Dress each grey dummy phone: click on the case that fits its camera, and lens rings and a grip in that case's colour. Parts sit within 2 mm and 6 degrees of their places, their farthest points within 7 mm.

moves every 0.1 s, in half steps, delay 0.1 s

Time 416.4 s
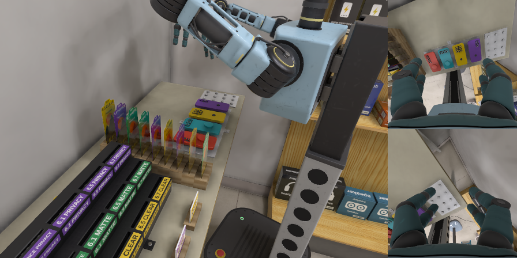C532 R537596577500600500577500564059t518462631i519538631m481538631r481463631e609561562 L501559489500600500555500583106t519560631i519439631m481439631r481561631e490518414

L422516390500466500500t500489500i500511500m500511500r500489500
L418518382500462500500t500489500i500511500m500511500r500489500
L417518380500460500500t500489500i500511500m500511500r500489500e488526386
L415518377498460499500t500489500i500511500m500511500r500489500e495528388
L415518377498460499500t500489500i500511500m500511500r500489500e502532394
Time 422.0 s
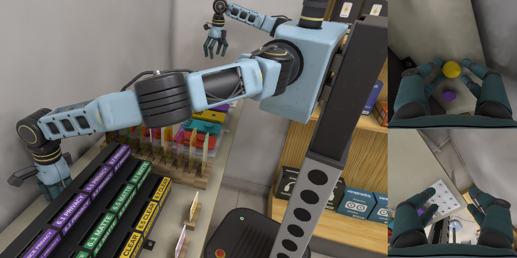C532 R536596577500600500577500564059t518462631i519538631m481538631r481463631e609560562 L419639376500600500426500567034t519525631i519475631m481475631r481525631e488555359

Lt500494500i500506500m500506500r500494500
Lt500494500i500506500m500506500r500494500
Lt500494500i500506500m500506500r500494500
Lt500494500i500506500m500506500r500494500
Lt500494500i500506500m500506500r500494500
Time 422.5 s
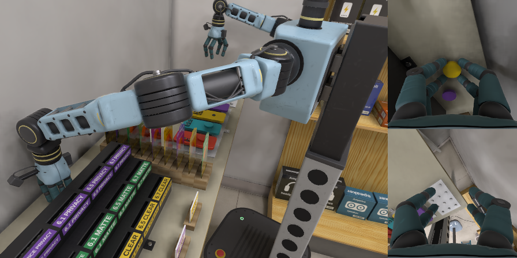C532 R536596577500600500577500564059t518462631i519538631m481538631r481463631e609560562 L419639376500600500426500567018t519516631i519483631m481483631r481517631e488555359

Lt500500499i500501500m500501500r500494500
Lt500497498i500505498m500505498r500496498
Lt500494497i500510496m500510496r500492496
Lt500494498i500509496m500509496r500494496
Lt500496499i500507497m500507497r500495498
